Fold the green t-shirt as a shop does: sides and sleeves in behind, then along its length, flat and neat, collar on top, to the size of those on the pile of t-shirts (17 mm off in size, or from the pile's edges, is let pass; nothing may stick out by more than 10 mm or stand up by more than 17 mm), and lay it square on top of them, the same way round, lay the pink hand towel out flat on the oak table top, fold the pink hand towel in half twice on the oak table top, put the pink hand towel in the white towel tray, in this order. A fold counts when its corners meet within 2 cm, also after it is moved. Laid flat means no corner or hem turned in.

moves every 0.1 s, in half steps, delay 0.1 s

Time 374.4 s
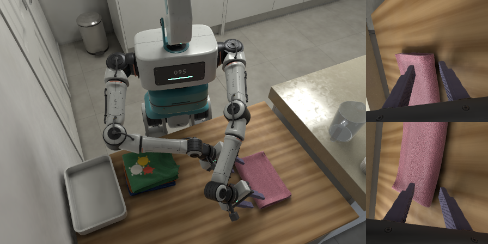C551 R552780410571570509435570473051e430721408 L567780370568571518434570472050e545710426

R513510506500500500495 L515510507
R511506504 L511504504500500500496
R510504504 L508504503
L506502503
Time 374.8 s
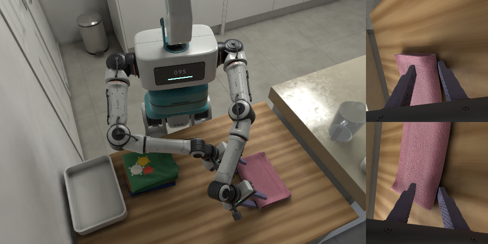C551 R555782411571569509435571472046e433722409 L570782371569571518435571472046e549710426

hold
hold
hold
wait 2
R504504503500500500496 L502502500500500500496
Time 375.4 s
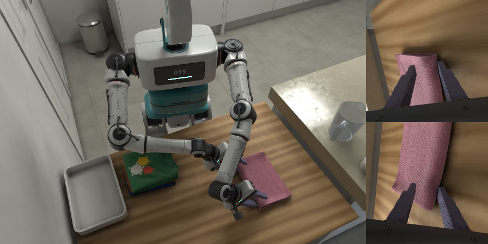C551 R556782411571570509435570472046e434722409 L571782372569570518435571472046e550710426

R506506503500500500490 L502504500500500500490
L504506501
R506508503500500498485 L504506501502500500491
R506510503 L502504500
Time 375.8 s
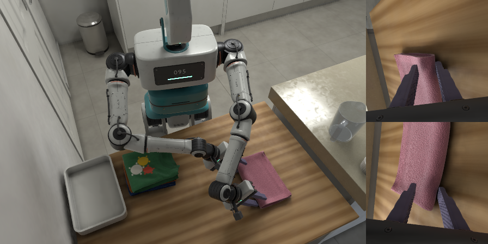C551 R556783412571570509434570472031e434722409 L571783372569570518435571473031e550710426

R502506500 L498504500500500500500
hold
hold
R500502498500500500495 L500500498500500500495
